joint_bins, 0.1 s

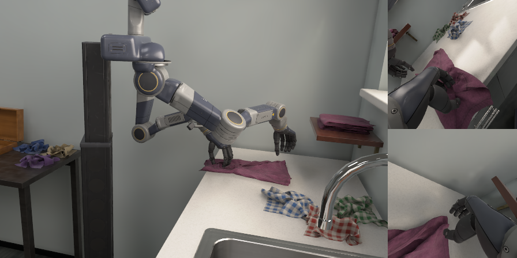R joints 16 64 -68 56 62 -51 -12, 662 -27 985, 8 3 -100, 73 68 8, 42, tips 15 18 125, 21 75 125, 4 75 125, -13 76 122, -28 77 110. L joints -2 2 -30 109 9 -71 -12, 386 -26 929, 5 -4 -100, -71 70 -6, 36, tips 15 -22 124, 21 -74 125, 4 -73 125, -12 -68 122, -27 -70 109. Torso joints 683. Base. Camera 12 -1367 1442, 18 95 -25, 98 -18 5

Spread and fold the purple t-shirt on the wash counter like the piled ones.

122 132 132 116 139 123 112 113 128 128 128 128 128 128 128 128 128 128 128 128 128 128 128 128 128 128 128 128 128 128 94 128 128 128 128 128 128 128 128 128 128 128 128 128 128 128 128 128 128 128
